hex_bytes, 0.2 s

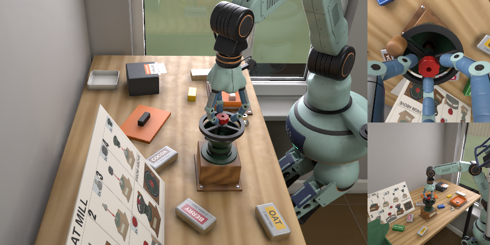R 116 589 837, 1 100 0, 23 0 -97, 38, tips 0 -27 146, 23 14 146, -24 13 147. Base. Camera 792, 2 59 81, 100 -3 0

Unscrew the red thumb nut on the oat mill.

7F980880B7FC7F0D51B9E800800800800800800800800800800800800
